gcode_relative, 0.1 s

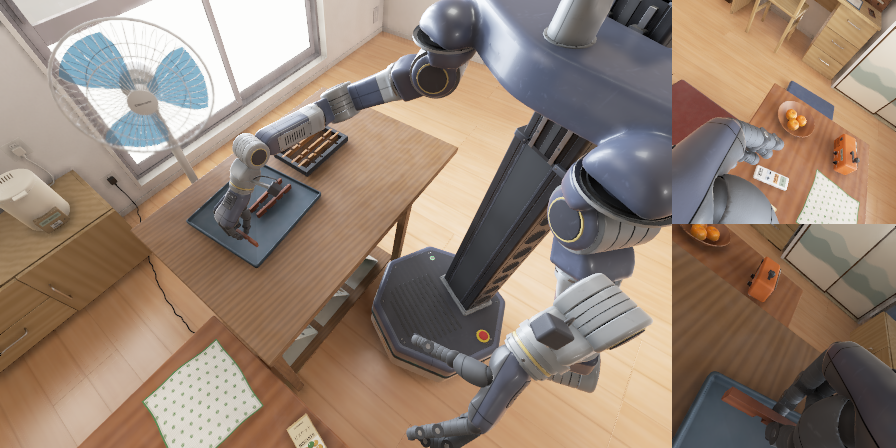R 603 -224 72, 0 0 -100, 89 46 0, 0, tips 15 37 125, 16 56 126, 7 44 67, -10 41 59, -22 41 54. L 404 300 306, 67 -55 -50, -46 -83 31, 96, tips 15 12 123, 21 -106 124, 4 -106 125, -13 -107 122, -28 -104 102. Base. Camera 514 338 815, -17 -54 -82, -93 37 -5

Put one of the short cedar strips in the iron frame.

T1 G91 G1 X-13.8 Y-14.7 Z-0.2 A0.0 B-0.1 C-7.3 S0.0
T2 G91 G1 X-0.2 Y-0.3 Z0.1
